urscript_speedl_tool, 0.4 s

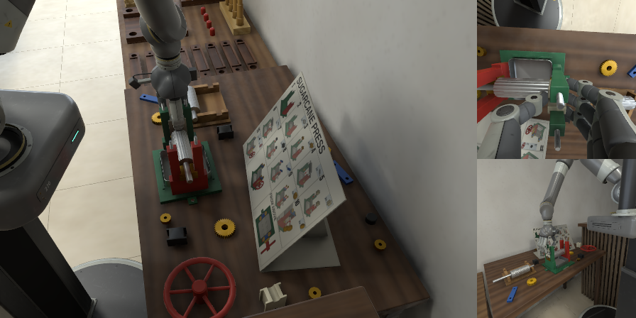R -169 701 814, -1 100 2, -25 -2 97, 28, tips 0 -26 175, 30 24 178, 0 26 178, -30 23 177. Base. Camera 845, 0 73 69, 100 0 0

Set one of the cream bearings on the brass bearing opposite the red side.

speedl(in_tool([0.002, -0.001, 0.008, 0.00, 0.00, 0.00]), a=5)
rq_move(233)
set_thumb([0.000, -0.013, 0.005])
set_index([0.000, 0.005, 0.003])
set_middle([0.000, 0.010, 0.005])
set_ring([0.000, 0.005, 0.002])
set_base([0.000, 0.000, 0.000])
